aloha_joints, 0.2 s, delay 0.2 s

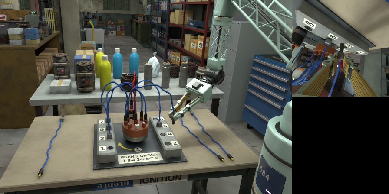R joints 87 58 120 63 62 -5, 328 -491 144, 77 43 -48, -54 84 -12, 20. Torso joints 238. Base. Camera 675 586 655, -17 -92 -35, -99 17 3
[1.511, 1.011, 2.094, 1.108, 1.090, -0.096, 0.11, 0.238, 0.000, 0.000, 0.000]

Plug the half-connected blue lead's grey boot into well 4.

[1.435, 1.126, 1.989, 1.037, 1.300, 0.025, 0.00, 0.238, 0.000, 0.000, 0.000]
